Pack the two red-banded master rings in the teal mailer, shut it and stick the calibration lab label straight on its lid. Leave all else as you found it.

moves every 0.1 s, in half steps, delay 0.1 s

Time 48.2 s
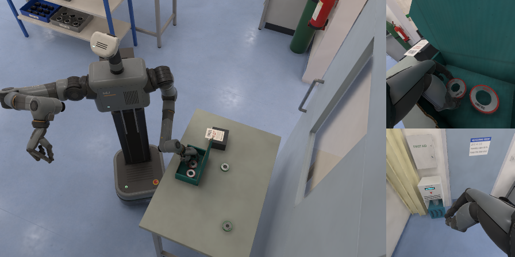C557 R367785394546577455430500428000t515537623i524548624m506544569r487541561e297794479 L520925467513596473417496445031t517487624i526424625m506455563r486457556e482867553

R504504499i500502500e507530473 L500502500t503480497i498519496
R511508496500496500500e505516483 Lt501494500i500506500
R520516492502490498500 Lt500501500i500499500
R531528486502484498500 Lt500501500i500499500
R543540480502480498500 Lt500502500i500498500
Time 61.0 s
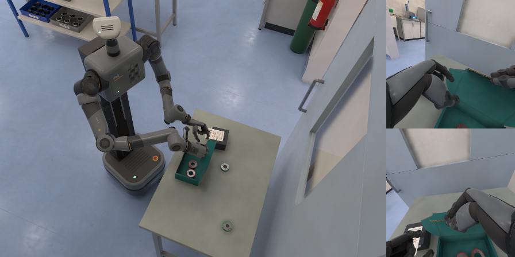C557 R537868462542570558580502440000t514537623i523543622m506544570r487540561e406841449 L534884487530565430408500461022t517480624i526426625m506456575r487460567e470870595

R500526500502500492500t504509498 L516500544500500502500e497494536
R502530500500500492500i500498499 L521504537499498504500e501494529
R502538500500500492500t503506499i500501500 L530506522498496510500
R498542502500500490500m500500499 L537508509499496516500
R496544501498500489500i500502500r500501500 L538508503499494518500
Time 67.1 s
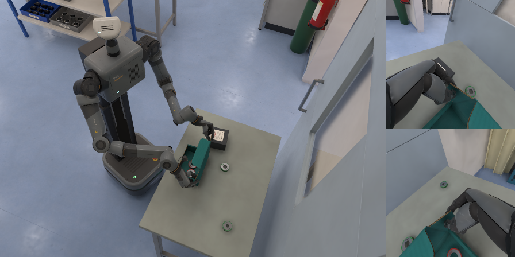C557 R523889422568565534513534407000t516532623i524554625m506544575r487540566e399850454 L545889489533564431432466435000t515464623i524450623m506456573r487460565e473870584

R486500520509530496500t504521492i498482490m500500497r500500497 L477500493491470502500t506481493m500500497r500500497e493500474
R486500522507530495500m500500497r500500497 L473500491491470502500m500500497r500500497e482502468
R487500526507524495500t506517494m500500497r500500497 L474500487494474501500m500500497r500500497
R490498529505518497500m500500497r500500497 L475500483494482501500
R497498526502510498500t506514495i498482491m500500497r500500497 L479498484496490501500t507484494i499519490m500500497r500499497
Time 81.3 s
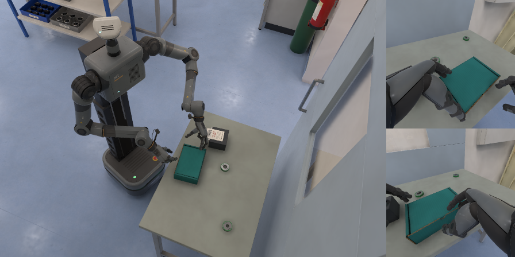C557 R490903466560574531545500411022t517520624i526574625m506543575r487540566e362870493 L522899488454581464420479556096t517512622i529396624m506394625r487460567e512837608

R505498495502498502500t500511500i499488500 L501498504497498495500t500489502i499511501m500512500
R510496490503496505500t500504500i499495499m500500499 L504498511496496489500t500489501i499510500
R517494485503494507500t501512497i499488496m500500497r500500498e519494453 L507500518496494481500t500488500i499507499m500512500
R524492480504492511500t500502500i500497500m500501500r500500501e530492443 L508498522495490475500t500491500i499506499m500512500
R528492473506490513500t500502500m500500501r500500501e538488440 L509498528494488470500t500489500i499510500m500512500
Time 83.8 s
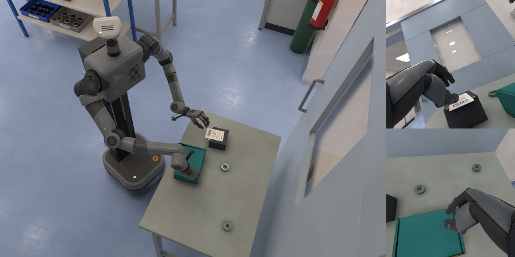C557 R521894440506580560563543436004t517532623i525561625m506544575r487541567e415843456 L536898517565552445444582512028t517476624i526431625m506431624r487460567e472859625

hold
L496512499
L493528496500502500500
L493544493
L496550491500502500500
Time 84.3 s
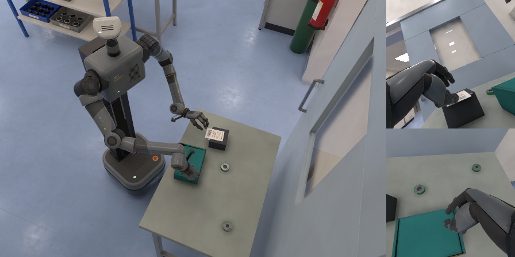C557 R521894440506580560563543436004t517532623i525561625m506544575r487541567e416843456 L535902516565552445444582513028t517476624i526431625m506431624r487460567e472860624

L510538492
L524524492
L528510491
L526504493
L521500496
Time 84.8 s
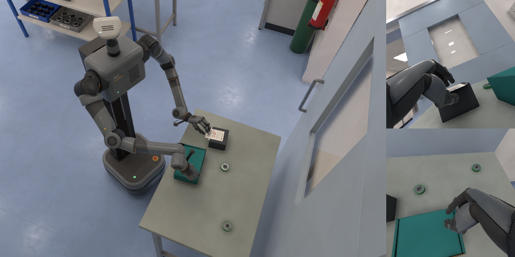C557 R521894440506580560563543436004t517532623i525561625m506544575r487541567e415843456 L540909514564552444445582513028t517476624i526431625m506431624r487460567e475862618

L515498499
L506498499
L502500500
hold
L500500500
Lt500496500i500503500m500502500
Lt500494500i500505500m500505500
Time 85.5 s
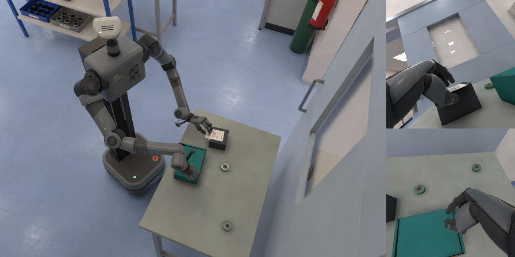C557 R521894440506580560563543436004t517532623i525561625m506544575r487541567e415843456 L543910513564553444444582513028t517476624i526431625m506431624r487460567e477862617

Lt500494500
Lt500494500i500505500m500505500
Lt500495500i500505500m500505500
Lt500495500i500505500m500505500
Lt500495500i500505500m500505500
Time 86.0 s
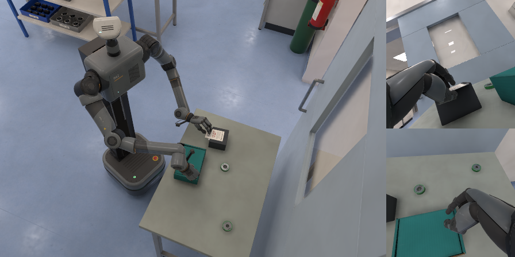C557 R521894440506580560563543436004t517532623i525561625m506544575r487541567e415843456 L543910513564553444444582513012t517467624i525439625m506438624r487460567e477862617

Lt500495500i500505500m500505500
Lt500494500i500505500m500505500
Lt500494500i499505500m500505500
Lt500498499i500501499m500501499
Lt501493497i500503498m500504497r500500499
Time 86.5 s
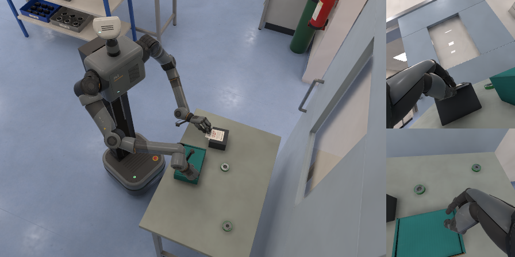C557 R521894440506580560563543436004t517532623i525561625m506544575r487541567e415843456 L542909513564552444445582513001t517461625i524445625m506442626r487460567e477862617

Lt501488495i500505497m500507496r500500497
Lt502485494i499507497m500509496
Lt501487495r500500497
L498498500r500500497
L498494500r500500497
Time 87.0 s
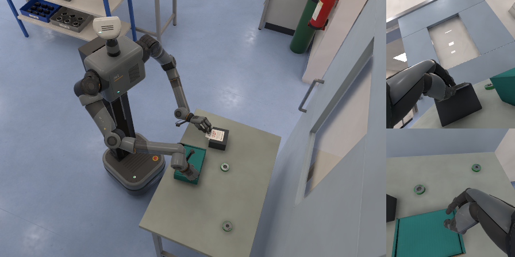C557 R521894440506580560563543436004t517532623i525561625m506544575r487541567e415843456 L543909513564552444445582513000t517458623i524446624m506443624r487460563e477862617

L498484502r500500497
L498474502t502489496r500500497
L496460501
L494448499t501492497m500505498r500499498
L492442488t501494498i500505498m500503498r500499498
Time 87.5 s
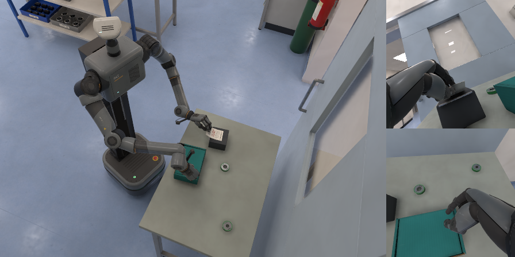C557 R521894440506580560563543436004t517532623i525561625m506544575r487541567e415843456 L542902513564553444444582513000t517458622i524445624m506445624r487460559e476861620

L487442475500502500500
L476448459r500499499
L466456444
L455470428
L447484418r500499499
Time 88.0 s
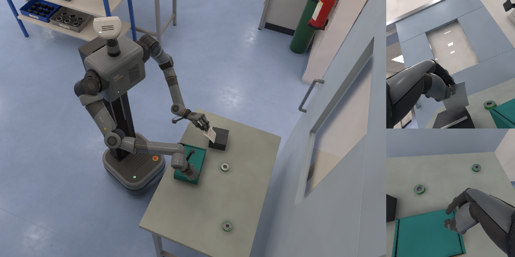C557 R521894440506580560563543436004t517532623i525561625m506544575r487541567e416843456 L536888503564553444444582514000t517458623i524445624m506445624r487458557e473863619

L444494414500502500500
L446502412
L446504412
L446504414
L450502423500502500500
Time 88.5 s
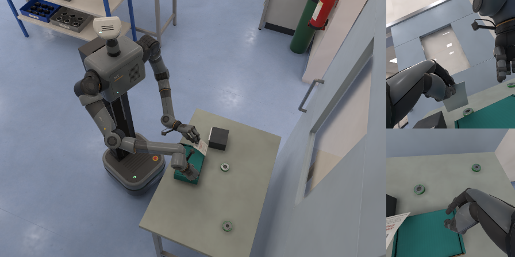C557 R521894440506580560563543436004t517532623i525561625m506544575r487541567e415843456 L521887479564553443445582514000t517458623i524445624m506445624r486458556e467870599

L459500437e503502444
L472502456e508500459
L483502472m500504498e501500474
L492502488
L496498497
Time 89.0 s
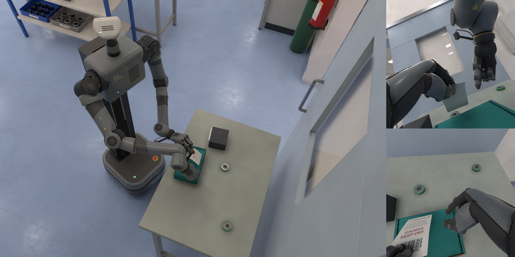C557 R521894440506580560563543436004t517532623i525561625m506544575r487541567e415843456 L512888465563552443445582514000t517458623i524445624m506445624r486458556e466872585

hold
hold
hold
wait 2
L502500502
hold
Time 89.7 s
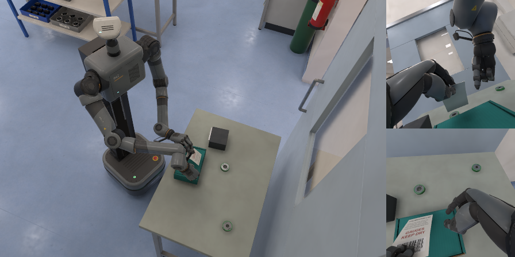C557 R521894440506580560563543436004t517532623i525561625m506544575r487541567e416843456 L512888465563553443445582514000t517458623i524445624m506445624r486458556e466872585

L500500500
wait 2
L498510500498502500500
L498522500496502499500
L496534497494504497500
L494540497494504497500
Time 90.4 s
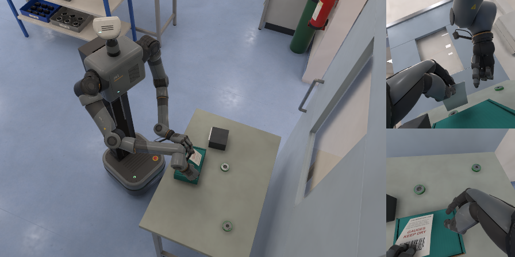C557 R521894440506580560563543436004t517532623i525561625m506544575r487541567e415843456 L512891465563551441445583513000t517458623i524445624m506445624r486458556e468871584

L490538500496502497500
R501502506 L485534501498502500500
R503504525 L485528503
R508504544 L487522504500500500500
R512506562 L489520504
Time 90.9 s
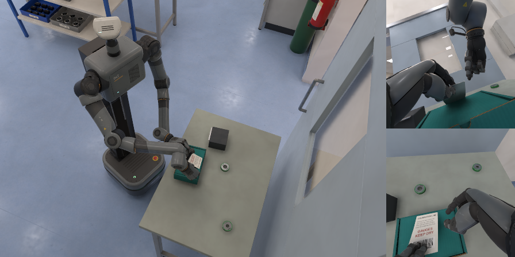C557 R521894442506580560563543436004t517532623i525561625m506544575r487541567e415844456 L509900465562548438447584512000t517458623i524445624m506445624r486458556e468871582

R515510568 L493518503
R513518560500502500500 L496514501
R509526547e501510515 L496512501
R501538525
R496544507 L498502500
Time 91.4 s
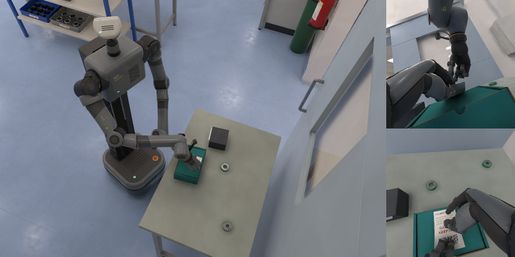C557 R525898458506580560562544435004t517532623i525561625m506544575r487541567e416848461 L507904466562548438447584512000t517458623i524445624m506445624r486458556e468871581

R498538502
R500528500
R500518500
R500512500
Ri500501500
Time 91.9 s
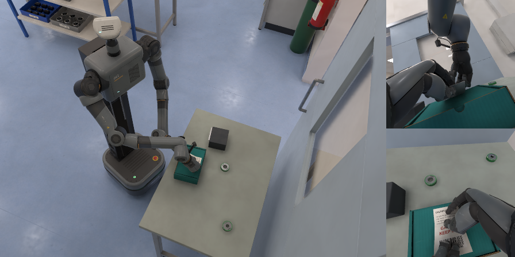C557 R524907459506580560562544435004t517532623i525560625m506544575r487541567e416849464 L507905466562548438447584512000t517458623i524445624m506445624r486458556e467871581

hold
Ri500503500
hold
Ri500504501 Lt501496499i500504499m500503499
Lt500499500i500501500m500501500
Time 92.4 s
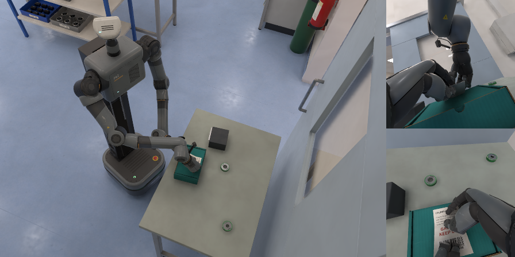C557 R525908459507580560563543435003t517532623i525559624m506544575r487541567e417849464 L507905466562548438447584512000t517458623i524445624m506445624r486458556e467871581

Ri500504502 Lt500501500i500499500m500499500
R498504500i500505502 Lt500501500m500498500
Lt500502500i500498500m500498500
Lt500503500i500497500m500497500
Lt500508500i501494500m500494500r500501502
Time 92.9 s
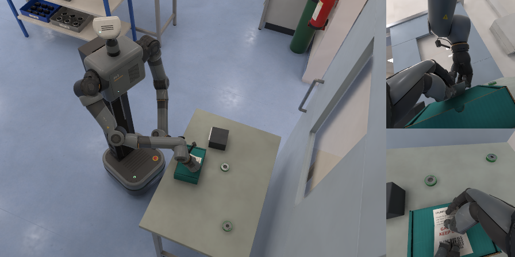C557 R525908459507580560563543435003t517532623i525559625m506544575r487541567e416849464 L507905466562548438447584512000t517460623i524444624m506443624r486458556e467871581

Ri501506501 Lt500511500i501493500m500494500r500501505
Lt500512500r500500506
Ri501507501 Lt500510500m500497501r500501505
Lt501506500i500498501r500501505
Ri501507502 L494498501r500501504
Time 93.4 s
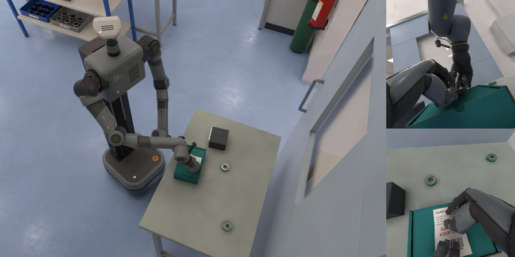C557 R525908459507580560563543435003t517532623i525560624m506544575r487541567e416849464 L507905466562548438447584512020t516473623i525437624m506437624r487458562e468871581

R496504497500498500500 L489498502r500501503
Ri501508502 L483496503t501499501r500500502
L476496506
R498504500500500502500i501510503 L472498507t501497501
L470498506t501497500
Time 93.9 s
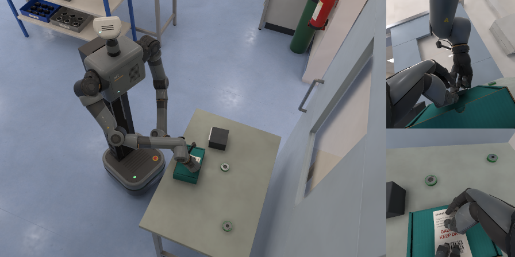C557 R524908458507580560564543436003t517532623i525559624m506544575r487541567e416849464 L505904466562548439447584512023t516475624i525435625m506436625r487460566e466871582

L466498506t501497500
Ri501511503 L462498507t502497499
Ri501512502 L459496510
R498504498 L467490510t501498499
R501492496i501512502 L484476511
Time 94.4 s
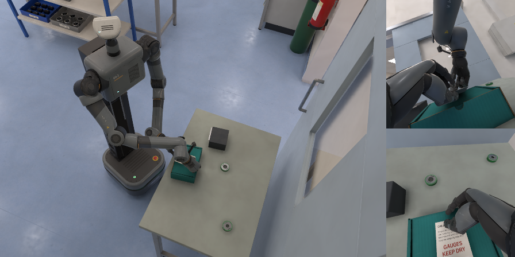C557 R524907459506580560564543436003t517532623i525560625m506544575r487541567e416849464 L495903469562548438447584512019t518471624i525435625m506436625r487460567e462872584

R499478494 L500466512504500503500
R495466483 L513476509511502508500t499500500
R488458469i500495499 L520490504518504512500
R481462449i499491498 L520504502524504515500
R475470430i499491498 L521510498527504518500e493502507
